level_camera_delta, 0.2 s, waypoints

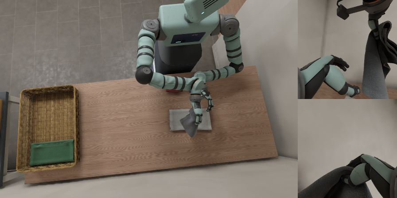R 248 892 50, -3 67 -74, -2 -74 -67, 5, tips 12 32 103, 17 49 105, 4 50 104. L 334 1029 147, -24 41 -88, -64 61 46, 56, tips 12 -5 104, 18 -74 105, 3 -74 105. Base. Camera 1186, -1 98 20, 100 1 0

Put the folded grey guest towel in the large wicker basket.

R503499498500503500495t502512496i499492497m499497499 L497495497495493510499t500500500i500501500m500500500 B500500500
